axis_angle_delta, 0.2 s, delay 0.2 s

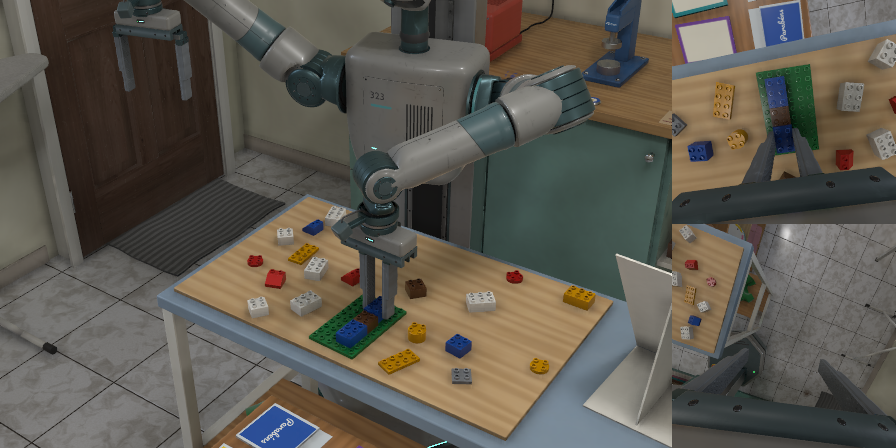R 420 -432 270, 0 0 -100, 0 -100 0, 128. L 662 154 37, 0 0 -100, -26 -97 0, 30. Base. Camera 1887 647 1009, -78 -36 -52, -41 91 -3

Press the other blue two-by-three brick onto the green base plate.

right position: 0.0 0.0 0.0; rotation: -0.75 -0.65 0.07 0.1
left position: -0.2 0.2 -0.1; rotation: -0.95 -0.30 -0.06 0.1; gripper: 1.8
base: 0.0 0.0 0.0
